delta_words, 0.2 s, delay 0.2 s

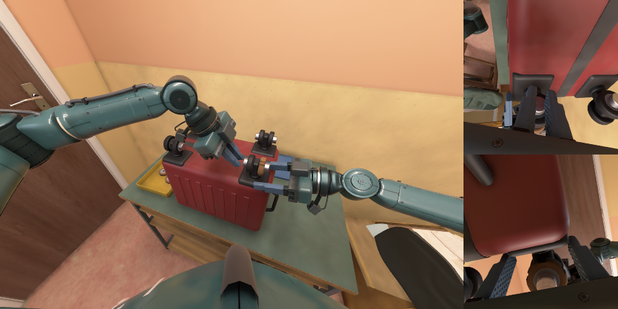R 82 318 284, -91 23 34, -35 0 -94, 68. L 15 281 308, 54 84 4, 35 -27 90, 12. Base. Head 2 41. Camera 591, 0 65 76, 100 0 0

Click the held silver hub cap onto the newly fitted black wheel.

R left 3 away 3 cw 1 close 10 L right 8 near 3 tipaway 0 B500500500
